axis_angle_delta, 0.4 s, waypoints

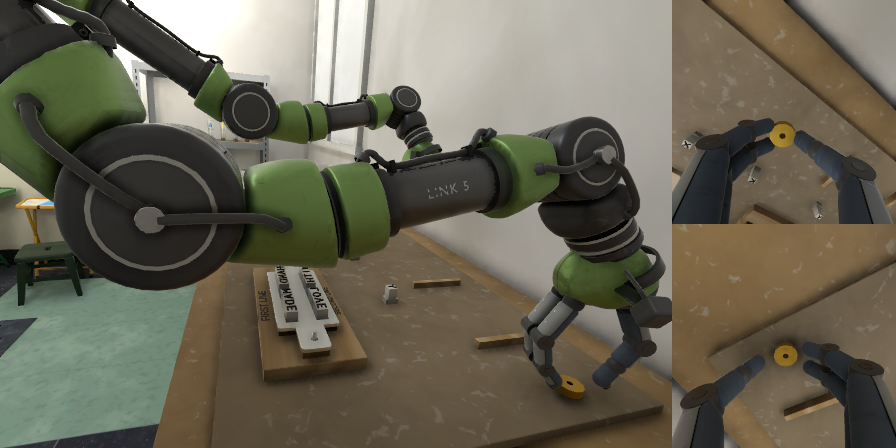R 740 -243 841, 0 0 -100, -93 37 0, 40, tips 0 -29 145, 12 27 146, -12 28 146. L 777 216 919, 0 -1 -100, 54 -84 0, 19, tips 0 18 144, 12 -19 146, -12 -17 146. Base. Camera 379 -472 1080, 28 92 -27, 96 -27 7

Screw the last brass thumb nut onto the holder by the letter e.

right position: 0.0 0.0 -1.2; rotation: -0.35 -0.44 -0.82 0.4; thumb: 0.0 0.0 0.0; index: 0.0 0.0 0.0; middle: 0.0 0.0 0.0
left position: 0.0 0.0 0.0; rotation: 0.93 0.20 -0.30 0.3; gripper: 0.4; thumb: 0.0 -0.6 -0.2; index: 0.0 0.6 -0.1; middle: 0.0 0.4 -0.1
base: 0.0 0.0 0.0
